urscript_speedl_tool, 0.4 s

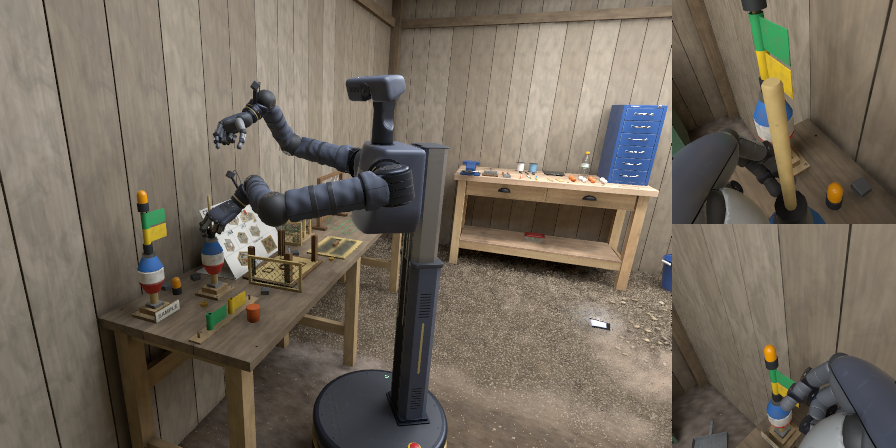R -341 133 1285, 4 77 -64, -100 0 -5, 33, tips 15 14 124, 15 79 125, 7 44 74, -10 40 66, -21 39 60. L -422 431 1310, -41 87 29, 58 0 81, 38, tips 15 -21 124, 24 -73 125, 7 -74 125, -10 -40 66, -21 -40 59. Base. Camera 1428, 1 29 96, 100 -2 0

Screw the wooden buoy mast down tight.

speedl(in_tool([0.000, 0.000, 0.000, 0.00, 0.00, 0.00]), a=5) # right
rq_move(168) # right
set_thumb([0.000, 0.000, 0.000]) # right
set_index([0.000, 0.000, 0.000]) # right
set_middle([0.000, 0.000, 0.000]) # right
set_ring([0.000, 0.000, 0.000]) # right
set_little([0.000, 0.000, 0.000]) # right
speedl(in_tool([-0.002, -0.002, 0.000, -0.01, -0.01, -0.01]), a=5) # left
rq_move(180) # left
set_thumb([0.000, -0.012, 0.000]) # left
set_index([0.001, 0.011, -0.001]) # left
set_middle([0.000, 0.015, 0.000]) # left
set_ring([0.000, 0.000, 0.000]) # left
set_little([0.000, 0.000, 0.000]) # left
set_base([0.000, 0.000, 0.000])
